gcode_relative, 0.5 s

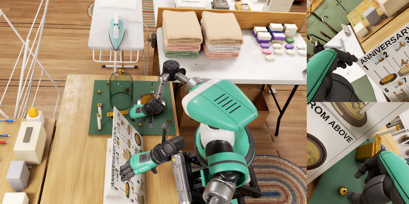R 427 -216 76, -12 -30 -95, 98 -16 -8, 16, tips 15 25 125, 15 69 126, 7 43 74, -10 40 66, -21 39 59. L 436 240 339, 0 0 -100, -100 0 0, 96, tips 15 12 123, 21 -106 124, 4 -106 125, -13 -107 122, -28 -104 102. Base. Camera 482 803 1336, -8 -67 -73, -100 4 7

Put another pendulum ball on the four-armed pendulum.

T1 G91 G1 X-5.0 Y-4.4 Z-17.2 A0.1 B0.0 C-0.2 S15.5
